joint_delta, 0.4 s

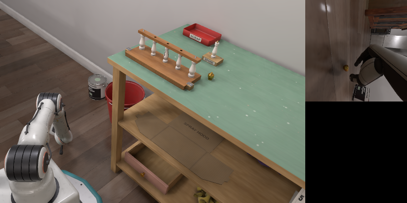R joints -51 90 73 -12 -52 -43, 487 600 61, 70 36 -62, -46 89 -1, 21, tips 21 37 177, 22 96 178, 9 61 106, -14 57 94, -30 55 85. Torso joints 77. Camera -98 -655 1462, 58 50 -64, 72 -69 11

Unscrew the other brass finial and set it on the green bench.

R499542450495509502500t500500500i500500500m500500500r499500500l501500499
